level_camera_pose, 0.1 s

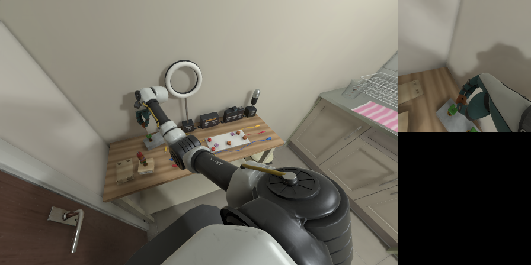R -309 515 539, -14 97 -21, -84 0 54, 16, tips 17 31 124, 23 63 125, 6 62 125, -10 43 56, -22 42 51. Base. Head -36 47. Camera 697, 0 74 68, 100 0 0
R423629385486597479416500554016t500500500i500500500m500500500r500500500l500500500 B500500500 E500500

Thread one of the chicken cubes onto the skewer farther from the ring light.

R423631384487597478416500554001t500523492i498487496m500489495
